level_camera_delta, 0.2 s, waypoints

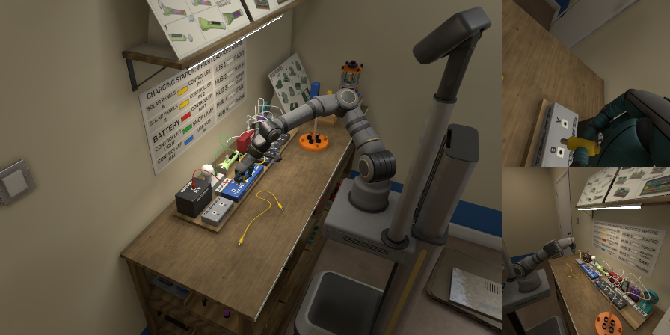R -32 821 1018, -9 98 15, -82 2 -57, 2, tips 14 28 90, 15 47 92, 5 38 52. Base. Camera 1002, 0 60 80, 100 0 0

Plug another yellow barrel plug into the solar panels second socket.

R475501502518494513498t502513494i503487492m500500500 B500499500
